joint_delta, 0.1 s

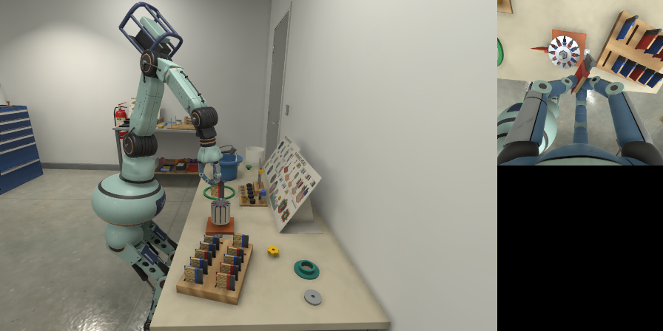R joints 40 7 113 15 48 64, 336 -258 237, 13 0 -99, -39 -92 -5, 3, tips 0 -12 146, 6 5 144, -6 5 143. Torso joints 247. Base. Camera 407 -1137 612, 7 94 -33, 100 -6 5

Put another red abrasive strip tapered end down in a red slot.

R484450547506505527497t500513493i489491492m510492493 B500500500
